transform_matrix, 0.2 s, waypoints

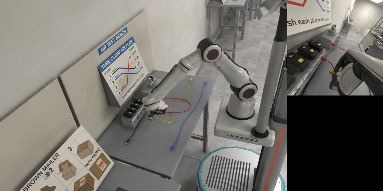R 587 163 39, 24 -1 -97, -7 -100 -1, 0, tips 25 51 155, 26 78 157, 9 64 89, -14 61 80, -31 60 73. Base. Camera 26 1228 1122, 39 -70 -60, -91 -40 -13
matrix: 0.968 -0.068 0.242 0.587 -0.067 -0.998 -0.010 0.163 0.242 -0.007 -0.970 0.039; gripper: 0.000; thumb: 0.025 0.051 0.155; index: 0.026 0.078 0.157; middle: 0.009 0.064 0.089; ring: -0.014 0.061 0.080; little: -0.031 0.060 0.073
base: 0.000 0.000 0.000

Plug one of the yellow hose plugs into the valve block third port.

matrix: 0.968 -0.066 0.242 0.590 -0.065 -0.998 -0.009 0.163 0.242 -0.007 -0.970 0.039; gripper: 0.001; thumb: 0.025 0.058 0.152; index: 0.027 0.070 0.153; middle: 0.009 0.064 0.090; ring: -0.015 0.061 0.079; little: -0.031 0.060 0.072
